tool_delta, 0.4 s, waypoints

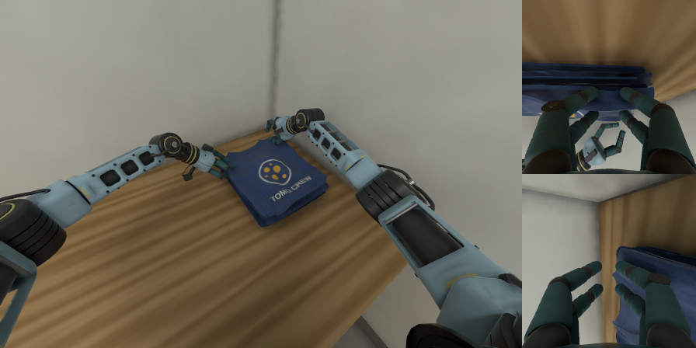R 50 425 654, -44 63 64, 35 78 -52, 17, tips 18 -17 131, 19 17 131, -19 17 131, -19 -17 131. L -127 462 490, 58 71 39, -56 1 83, 29, tips 19 23 131, 19 -22 131, -19 -23 131, -19 22 131. Base. Camera 529, 0 71 70, 100 0 0

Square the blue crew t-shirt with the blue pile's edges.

R497519517506500500499t500501500i500500500m500500500r500500500 L500500500500500500501t500500499i500500500m500500500r500500500 B500500500
